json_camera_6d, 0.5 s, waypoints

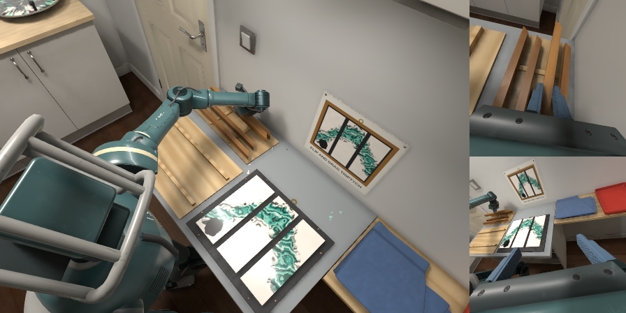R 68 501 449, 47 -36 81, 81 54 -23, 110. L 16 -214 1180, -40 -1 92, 79 -51 34, 19. Base. Camera 958, -1 -56 -83
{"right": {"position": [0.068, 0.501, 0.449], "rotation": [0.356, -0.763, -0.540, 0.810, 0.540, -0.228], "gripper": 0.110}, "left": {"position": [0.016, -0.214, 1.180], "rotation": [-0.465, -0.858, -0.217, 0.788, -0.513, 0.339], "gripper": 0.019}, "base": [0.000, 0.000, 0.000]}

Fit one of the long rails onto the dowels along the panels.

{"right": {"position": [0.068, 0.501, 0.449], "rotation": [0.356, -0.763, -0.540, 0.810, 0.540, -0.228], "gripper": 0.110}, "left": {"position": [0.016, -0.125, 1.109], "rotation": [-0.056, -0.990, -0.127, 0.997, -0.062, 0.042], "gripper": 0.000}, "base": [0.000, 0.000, 0.000]}
